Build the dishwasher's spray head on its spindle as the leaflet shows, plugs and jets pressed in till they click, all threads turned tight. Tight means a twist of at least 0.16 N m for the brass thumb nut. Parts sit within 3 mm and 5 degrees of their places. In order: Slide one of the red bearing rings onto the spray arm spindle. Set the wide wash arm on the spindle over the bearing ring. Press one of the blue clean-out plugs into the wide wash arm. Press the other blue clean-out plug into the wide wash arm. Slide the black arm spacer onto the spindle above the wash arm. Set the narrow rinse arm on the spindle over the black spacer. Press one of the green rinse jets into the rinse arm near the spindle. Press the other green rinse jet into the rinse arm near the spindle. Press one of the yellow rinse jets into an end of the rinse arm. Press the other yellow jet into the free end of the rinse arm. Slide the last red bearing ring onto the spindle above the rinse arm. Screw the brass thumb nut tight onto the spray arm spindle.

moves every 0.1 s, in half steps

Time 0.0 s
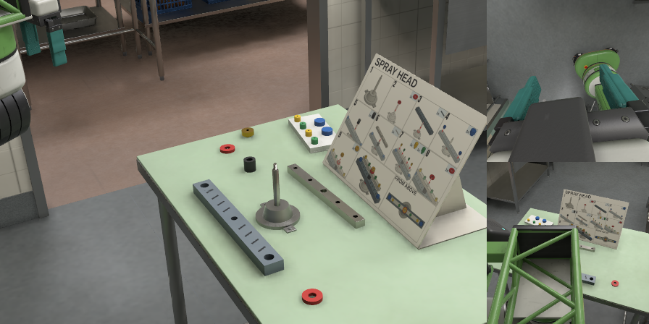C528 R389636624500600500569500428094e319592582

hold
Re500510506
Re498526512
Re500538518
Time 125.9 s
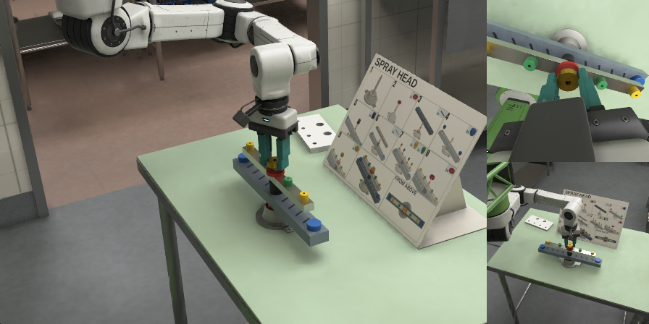C528 R505700613499600500581500441033e484643692

R500504500499588498500
R500504500499606498500e504476501
R500504500500608500500
R500504500500610500500e506472500
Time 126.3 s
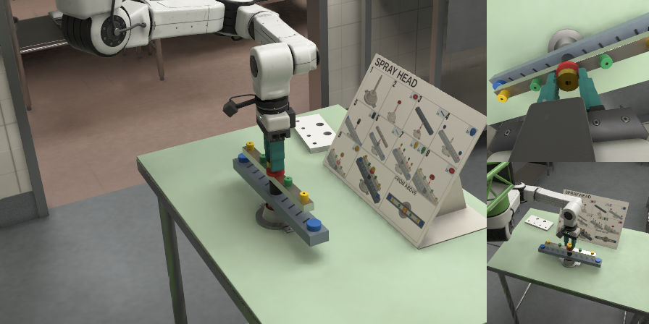C528 R504700613500600500515500401033e485639693

R500504500500610500500
R500504500502608499500
R499504498500608500500e506480498
R499504498500610500500
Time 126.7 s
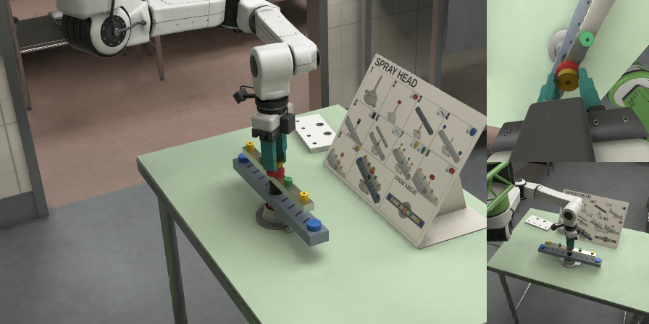C528 R505700613500600500441500419033e486634693

R499504498499610498500
R499504498500610500500e504480501
R499504498500610500500
R499504498500610500500
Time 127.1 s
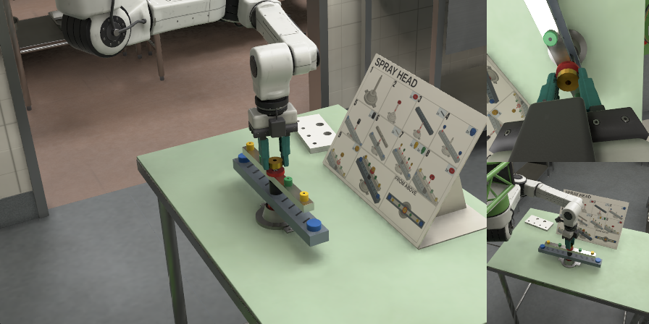C528 R505700613500600500403500476033e487630692

R499504498500608500500e504484499
R499504498500608500500
R499504498500610500500
R499504498500610500500e504482499
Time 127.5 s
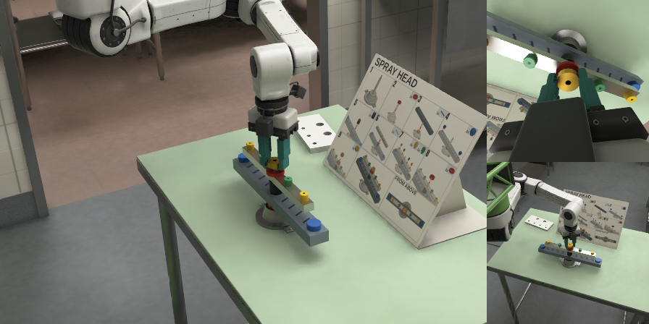C528 R505700613500600500420500560033e487627692

R499504498500610500500
R499504498500610500500
R499504498500608500500e503490497
R499504498500608500500
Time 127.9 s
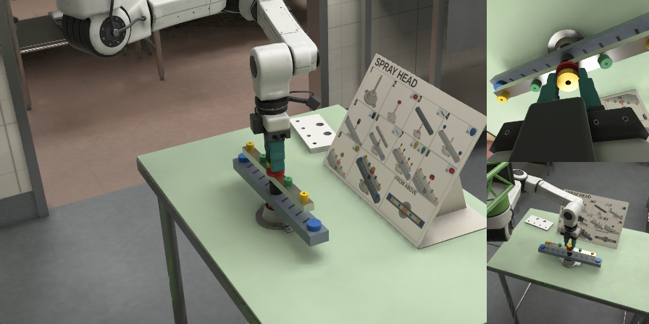C528 R505700613500600500476500597033e488624691

R499504498500610500500e503490497
R499504498500610500500
R497504499500610500500
R497504499500610500500
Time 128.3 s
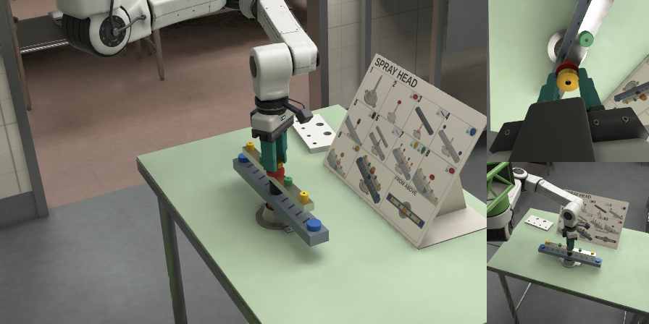C528 R505700613500600500560500580033e488622691

R497504499500602500500
R499504498500566500500
Re503486497
hold
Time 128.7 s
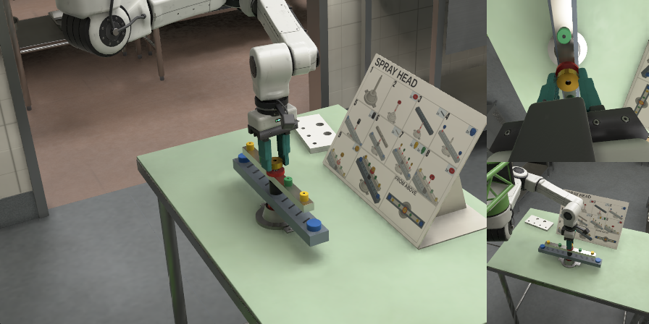C528 R505700613500600500586500551033e488620691

hold
R500504500500500500510
R500504500500500500509
hold
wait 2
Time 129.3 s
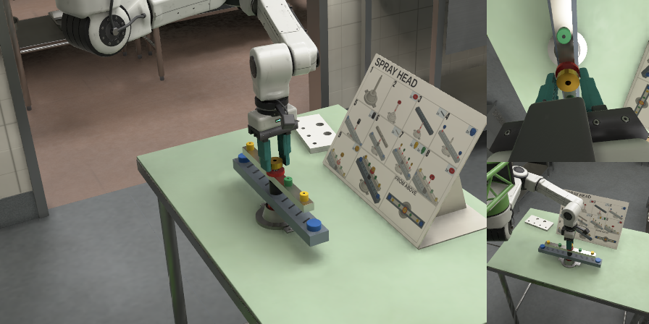C528 R505701613500600500586500551041e488620690

hold
R498498501500494500500
R498498501500456500500
R500498500500414500500
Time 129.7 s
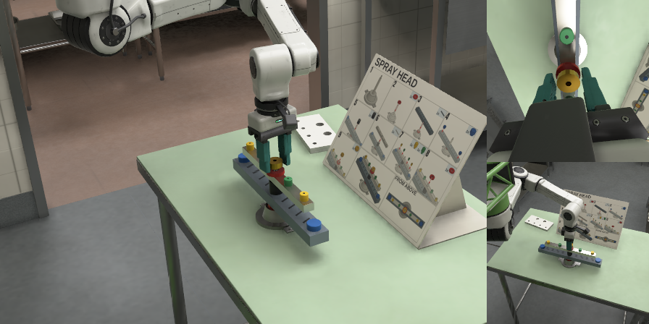C528 R505701613500600500579500561042e488620691

R500500500500392500500e500512500
R499500498500388500500
R499498498500386500500e502506499
R500498500500386500500
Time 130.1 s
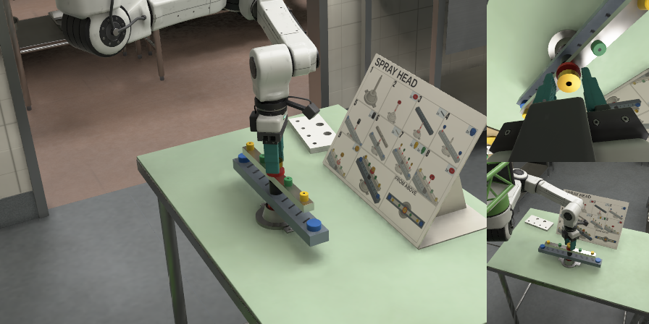C528 R505701612500600500510500599042e488623691

R500500500500388500500
R500500500500388500500e497510505
R500500500500388500500
R500500500500388500500
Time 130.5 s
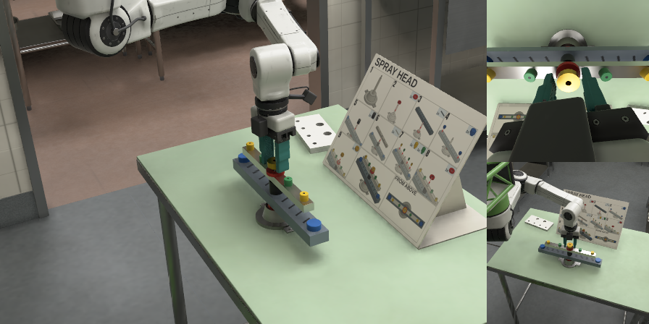C528 R505701613500600500434500575042e487625692

R500500500500388500500e498516501
R500498500500388500500
R497498499500388500500e499512498
R500500500500386500500
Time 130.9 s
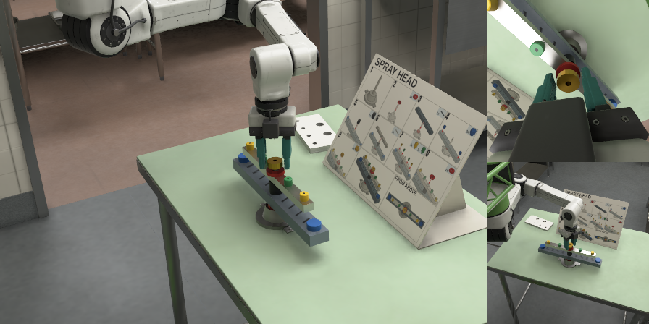C528 R505701612500600500400500503042e487629692

R500500500500386500500
R500500500500388500500e497514503
R498498501500388500500
R500498500500388500500
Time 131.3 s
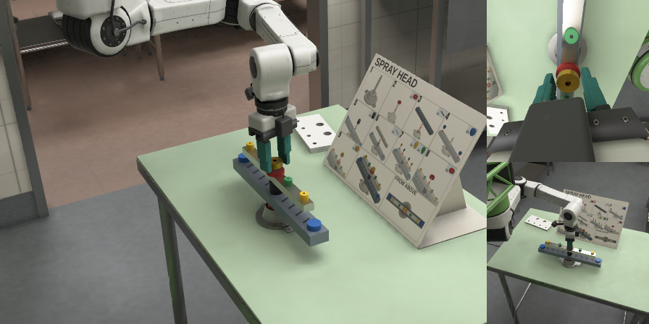C528 R505700613500600500430500429042e486632692

R500500500500388500500e496522501
R500500500500388500500
R499500498500388500500e496520501
R499498498500388500500
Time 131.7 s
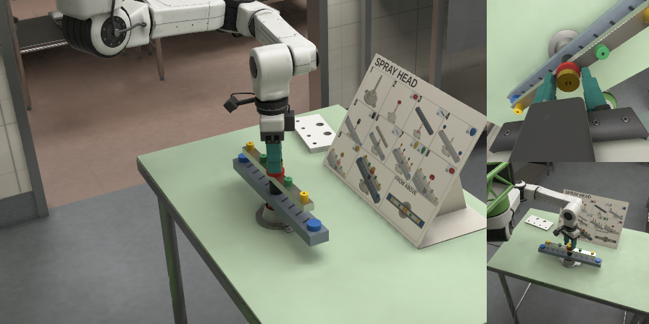C528 R505700613500600500504500400042e485637693

R500498500500386500500e496520499
R500500500500386500500
R500500500500388500500
R499500498500388500500e495526497
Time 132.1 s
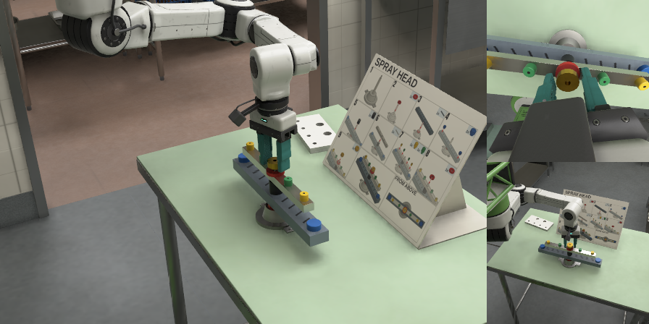C528 R505700612500600500576500436042e484643692

R500500500500388500500
R500498500500396500500
R498498501500434500500
R500500500499474498500
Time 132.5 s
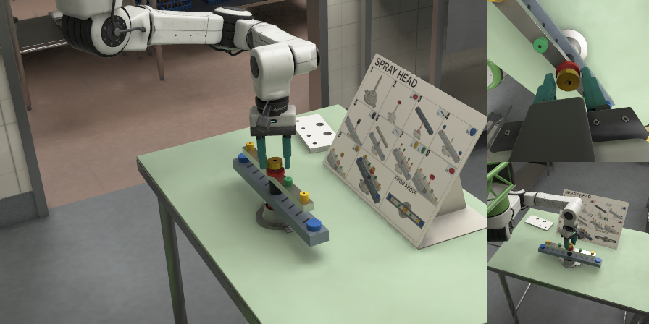C528 R505700612500600500600500499042e483648692

R500500500
R500500500500500500484
hold
hold
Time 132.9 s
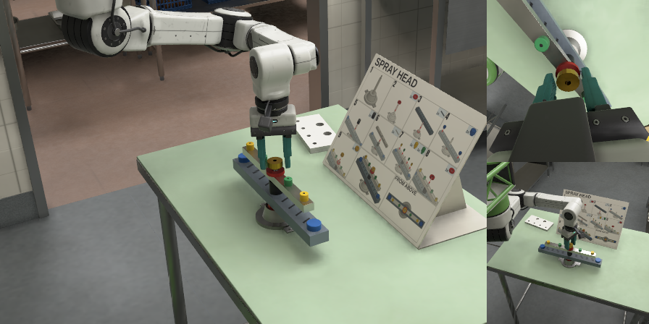C528 R505700612500600500600500501041e482649692

hold
hold
hold
R500498500500508500500e503490501
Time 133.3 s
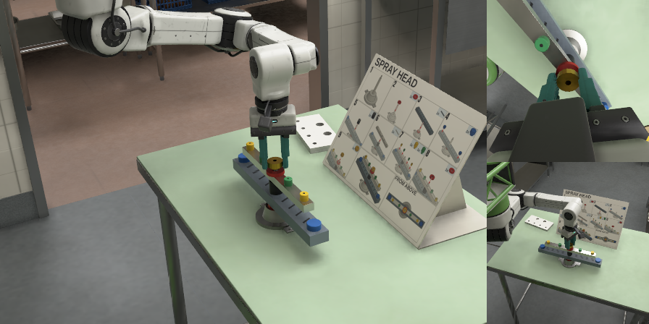C528 R505700612500600500600500501033e482649692

R500500500500546500500e505480503
R500500500500588500490
R500500500500610500500
R500500500500614500500e508466504
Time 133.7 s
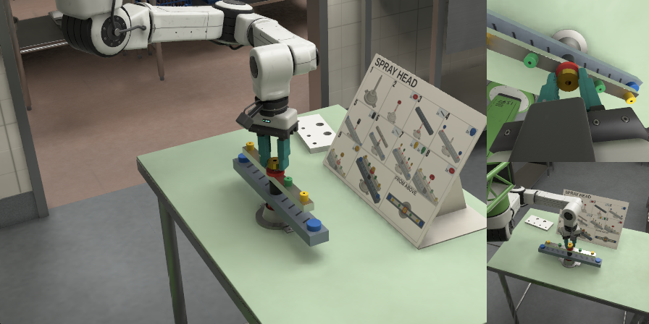C528 R505700613500600500581500441033e483645692

R500500500500614500500
R500500500500612500500
R500500500500612500500e506474500
R500500500500614500500
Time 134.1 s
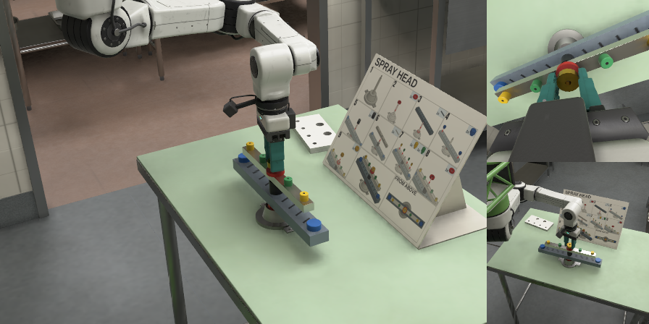C528 R504700613500600500512500401033e485638693

R500500500500614500500
R500500500499614498500e505476496
R499500498499614498500
R499500498500614500500
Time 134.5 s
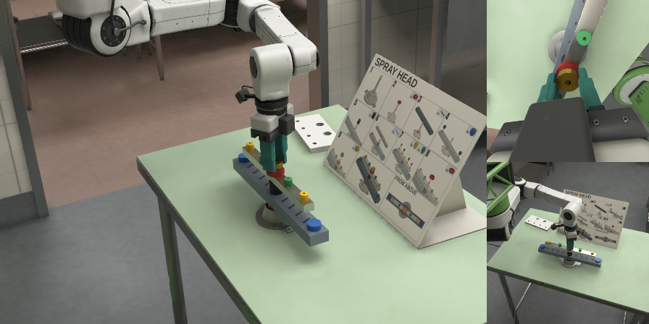C528 R505700613500600500435500424033e486633693

R499500498500614500500e506476498
R499500498500614500500
R499500498500614500500
R499500498500614500500e504482499
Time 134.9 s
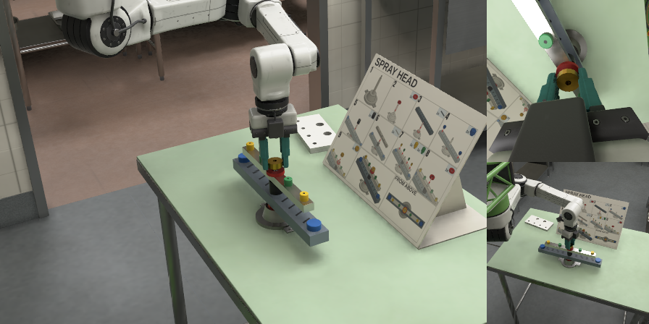C528 R505700613500600500400500497033e487629692

R499500498500614500500
R499500498500614500500
R499500498500614500500e503484501
R499500498500614500500
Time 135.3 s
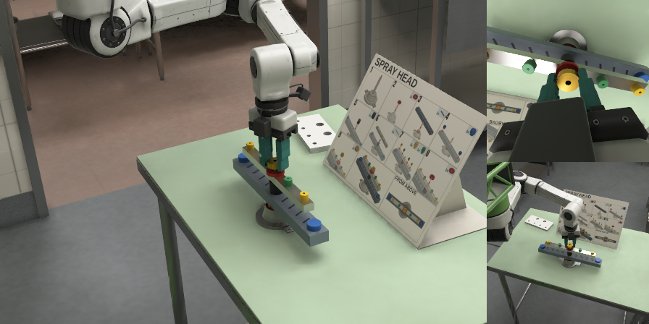C528 R505701613500600500424500564033e487626692

R499500498500614500500e503486497
R499500498498614501500
R499500498500614500500e503486497
R499500498500614500500
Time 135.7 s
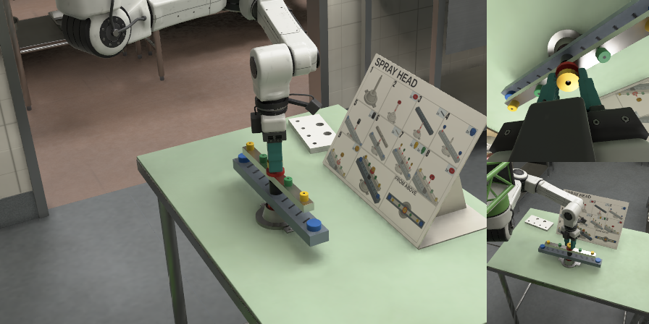C528 R505701613500600500507500600033e488623691

R499500498500614500500e503488497
R497500499500614500500
R497500499500614500500
R497500499500606500500e503488495
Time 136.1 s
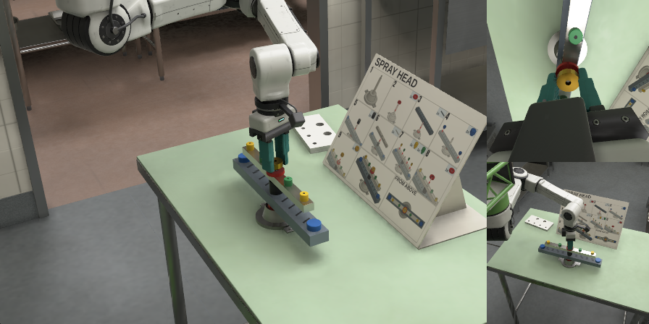C528 R505701613500600500578500563033e488621691

R499500498500568500500
hold
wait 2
R500498500500500500510
R500498500500500500509
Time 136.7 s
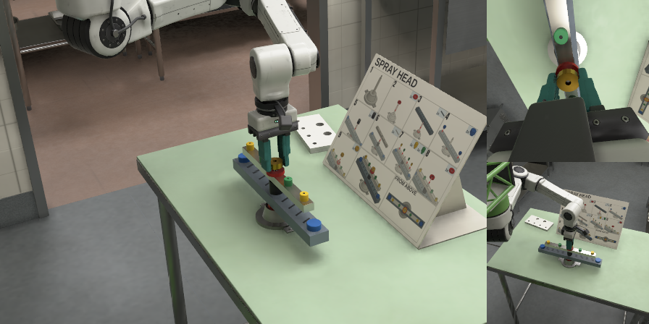C528 R505701613500600500589500545033e488620690

hold
hold
hold
R498500501
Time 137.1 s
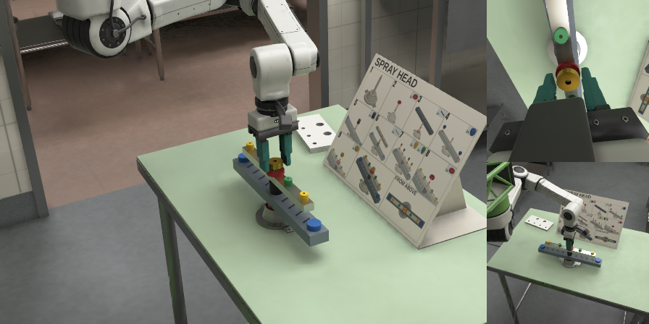C528 R505700612500600500589500546042e488619690

R498500501500492500500
R500500500500454500500
R500500500500412500500e500506500
R500500500500392500500
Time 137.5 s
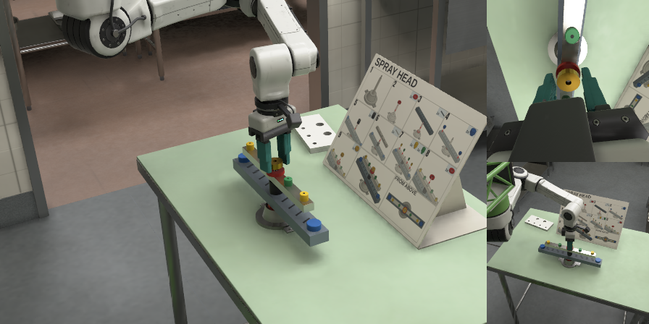C528 R505701612500600500570500572042e488621691

R500500500500388500500
R500500500500388500500e499514504
R500498500500388500500
R500498500500388500500e497508505
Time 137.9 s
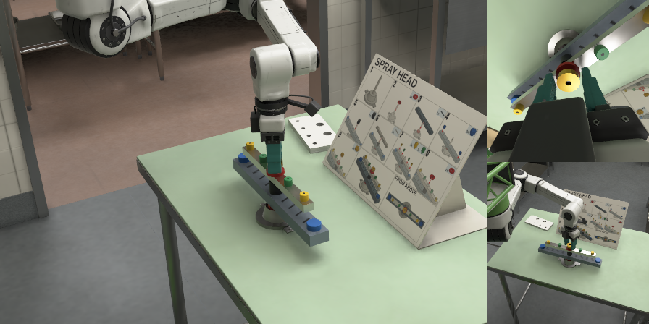C528 R505701613500600500496500600042e488623691

R500500500500388500500
R499500498500388500500e500510500
R499500498500386500500
R500498500500386500500
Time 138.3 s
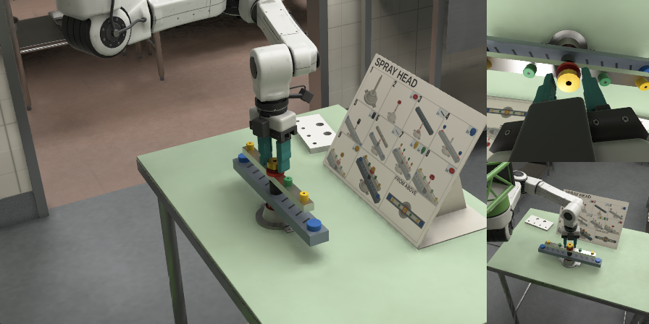C528 R505701612500600500424500565042e487626692

R500498500500388500500e498512501
R498500501500388500500
R500500500500388500500e497514503
R500500500500388500500
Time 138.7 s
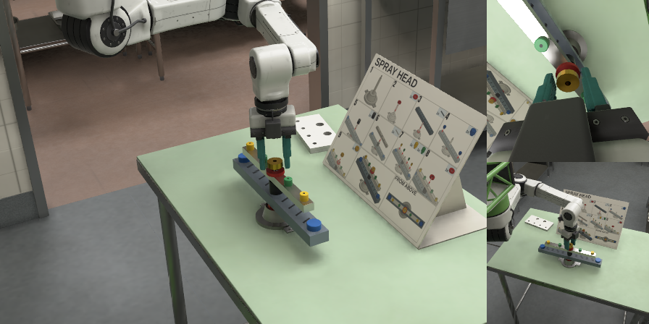C528 R505701612500600500401500488042e487629692

R500500500500388500500e497518499
R497500499500388500500
R500500500500386500500e497514503
R500500500500386500500
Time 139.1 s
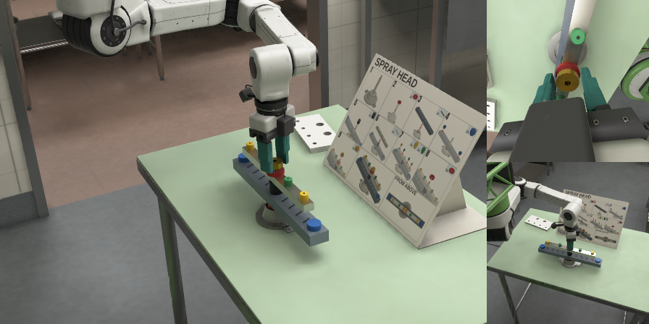C528 R504701612500600500433500426042e486633692

R500498500500388500500
R500498500500388500500e496522499
R500500500500388500500
R500500500500388500500e496522499
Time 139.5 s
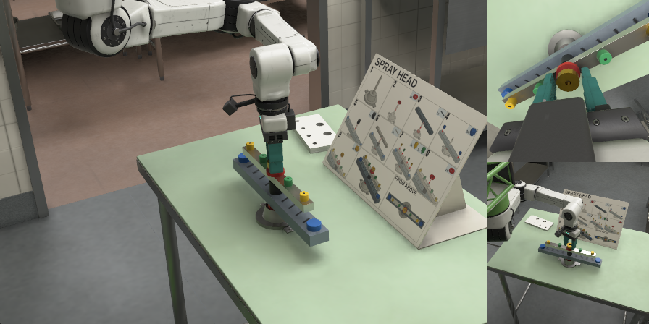C528 R505700613500600500520500402042e485638692

R499500498498388501500
R500500500500388500500e494526500
R500500500500388500500
R500500500500388500500e493526498
